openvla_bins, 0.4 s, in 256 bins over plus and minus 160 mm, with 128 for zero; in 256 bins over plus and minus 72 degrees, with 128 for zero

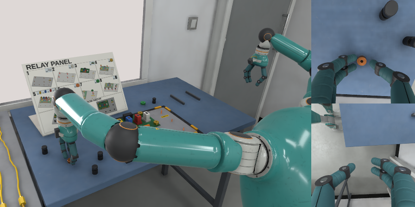R 504 -114 1282, -9 89 45, -57 -42 71, 34, tips 0 -26 146, 12 25 146, -12 25 147. L -303 192 887, -8 88 46, 58 42 -70, 27, tips 0 22 145, 12 -22 146, -12 -21 146. Base. Camera 623, 8 -89 -46

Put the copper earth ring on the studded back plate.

128 128 128 128 128 128 67 128 128 128 128 128 128 128 128 128 128 132 131 129 128 128 54 128 128 128 128 128 128 128 128 128 128 128 128
